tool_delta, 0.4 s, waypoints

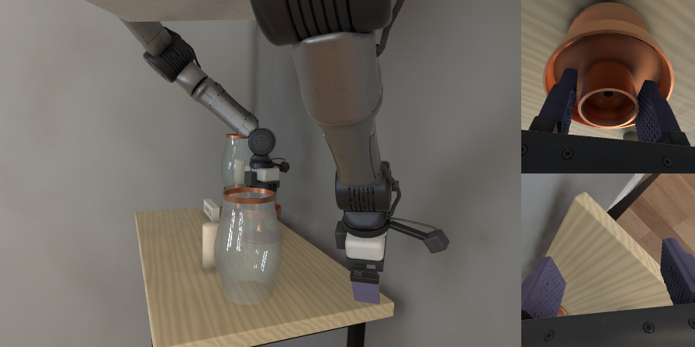R 189 259 584, 22 91 36, -32 41 -85, 94. L 7 252 1001, 0 100 0, 60 0 -80, 56. Base. Camera 351, 0 16 99, 100 -2 0

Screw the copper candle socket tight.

R500500500500500500500 L500500501500500394501 B500500500
